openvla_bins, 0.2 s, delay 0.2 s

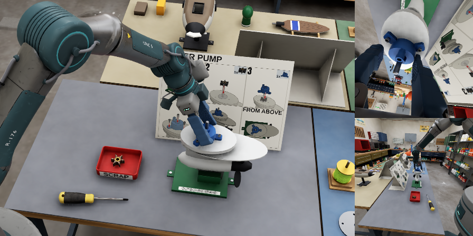R 92 16 1313, 47 65 59, 13 -72 69, 66. Base. Camera 1192, 3 -68 -73

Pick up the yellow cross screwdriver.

125 116 119 128 128 128 187 128 128 128
